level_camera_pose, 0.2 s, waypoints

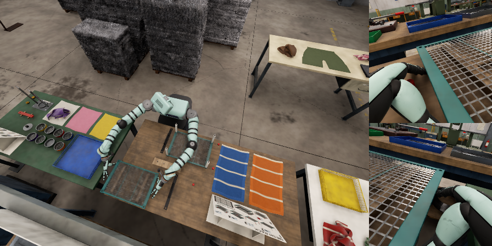R -581 1322 333, 52 82 -24, -38 -3 -93, 81, tips 13 -31 89, 19 102 98, 4 132 83. L -214 1323 214, -56 82 11, 24 3 97, 81, tips 13 31 89, 19 -101 99, 4 -129 85. Base. Camera 2125, 2 85 53, 100 -2 0
R355831333552582476462497407081t500500500i500500500m500500500 L446831304444582511524503597081t500500500i500500500m500500500 B500500500

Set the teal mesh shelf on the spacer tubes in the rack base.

Li500499500
